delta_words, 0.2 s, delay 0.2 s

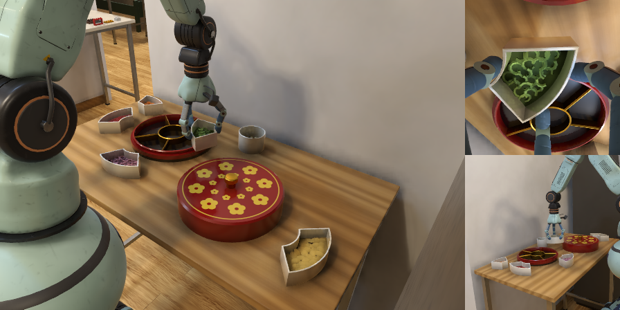R -79 448 828, 0 100 0, -100 0 -2, 70, tips 0 -52 147, 33 19 146, -33 20 146. Base. Camera 556, 2 54 84, 100 -3 0

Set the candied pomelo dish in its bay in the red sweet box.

R left 98 away 32 ccw 35 tipleft 1 close 15t500509499i495493498m505494498 B500500500
